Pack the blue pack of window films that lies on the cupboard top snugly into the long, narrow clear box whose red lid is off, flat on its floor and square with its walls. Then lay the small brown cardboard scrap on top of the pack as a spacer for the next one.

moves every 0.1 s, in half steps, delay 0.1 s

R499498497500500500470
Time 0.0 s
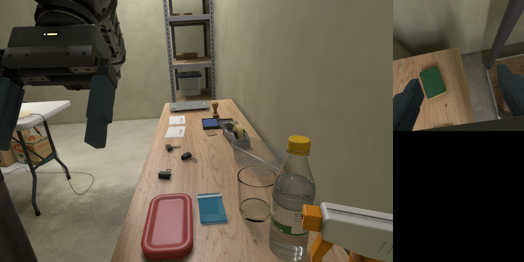C522 R459526305497576435400497501094e432514420

R506506507
R515518521498500499500
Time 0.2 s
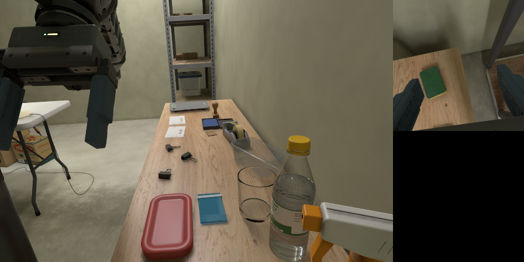C522 R459526305497576435400497501094e432514420

R526532541498498499500
R536542554498498499500
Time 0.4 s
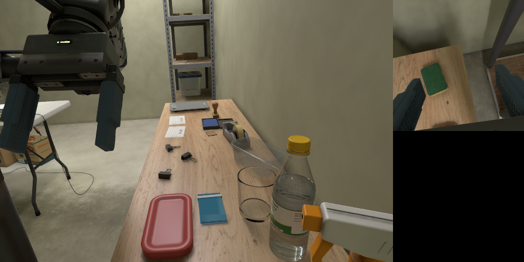C522 R462529308497575434400497501085e431516422

R543546563496498498500
R547550569496498498500
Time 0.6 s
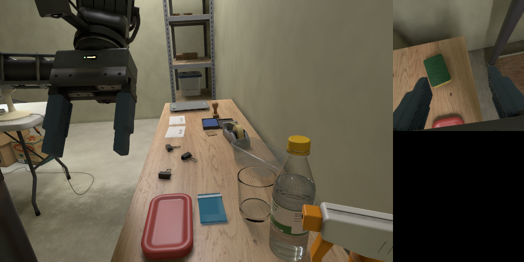C522 R466534314498575433400497500067e430520426

R548552572496498498500
R547550569496498498500
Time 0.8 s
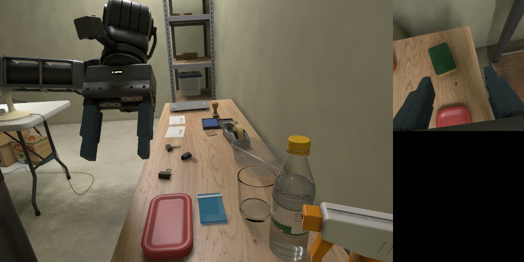C522 R472539322499573432400498500064e427524431

R547550571496498498500
R548550572496498498500
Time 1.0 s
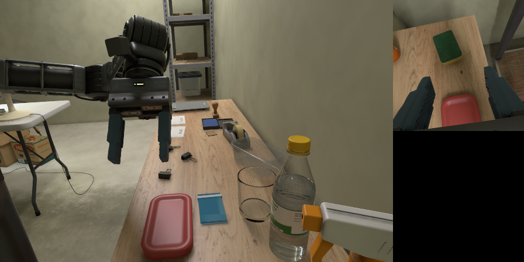C522 R477545330499572431400498499064e424529435

R550550572496498498500e478538521
R548548572496496498500e481536516
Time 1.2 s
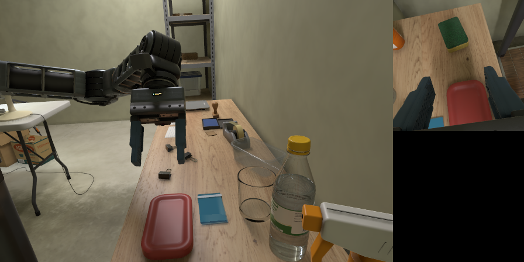C522 R482551338500571429400498498064e422533438

R547550571
R547552569496498498500
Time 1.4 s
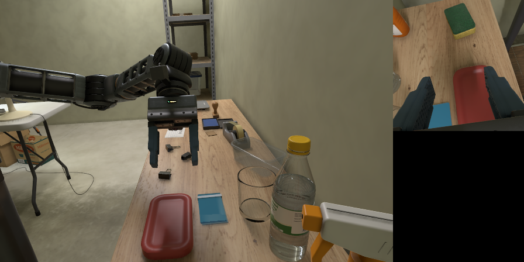C522 R488556346501570428400499497064e420537440

R546554566496498498500
R547556565496498498500
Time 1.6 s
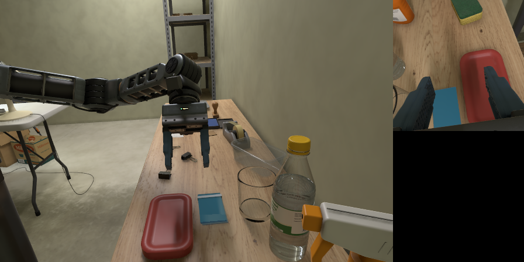C522 R493563353502568427400499497064e418540441

R545556559496498498500
R542558552496498498500
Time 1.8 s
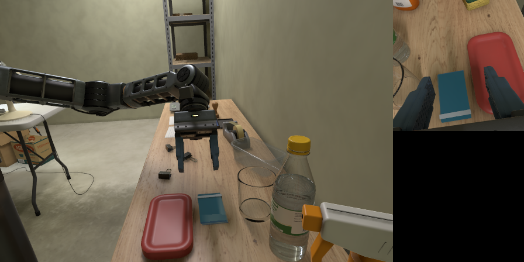C522 R500571362503567426400499496064e417543441

R532554533
R523548514499498497500
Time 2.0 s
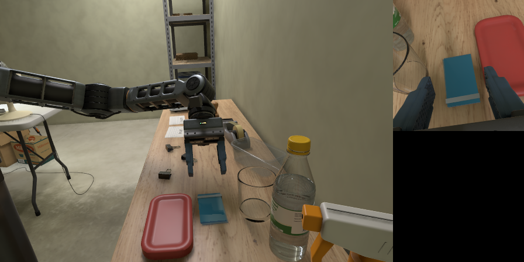C522 R503576366503566425400499495064e417544440

R513532501
R503512499500498500500
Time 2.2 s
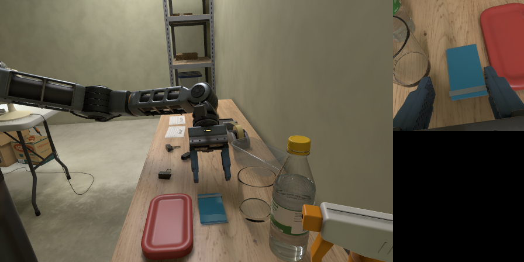C522 R505581366504565424400500495064e417546437

hold
hold
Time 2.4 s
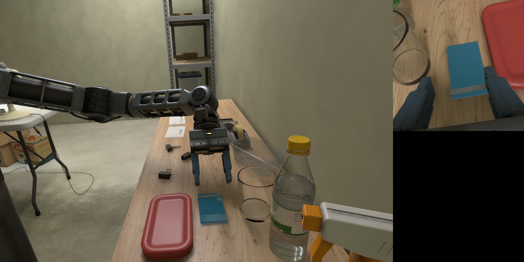C522 R505582366504565425400500494064e417546437

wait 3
R497494497
R498492495
